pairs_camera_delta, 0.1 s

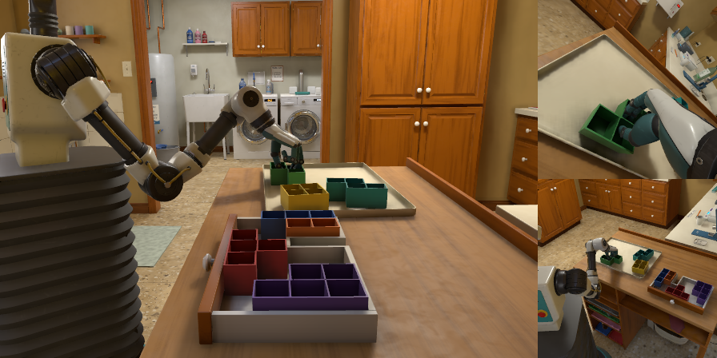R 50 -24 1191, 1 97 25, 100 -2 1, 9, tips 15 34 124, 24 58 125, 7 58 125, -10 41 66, -22 39 60. Base. Camera 314, -1 -97 -25

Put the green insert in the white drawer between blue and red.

position x=+0 y=+0 z=+0 grip=-7 thumb thumb_x=+0 thumb_y=+2 thumb_z=+0 index index_x=+0 index_y=-5 index_z=+0 middle middle_x=+0 middle_y=-5 middle_z=+0 ring ring_x=+0 ring_y=+0 ring_z=+0 little little_x=+0 little_y=+0 little_z=+0 | base forward=+0 left=+0 turn_left=+0.0
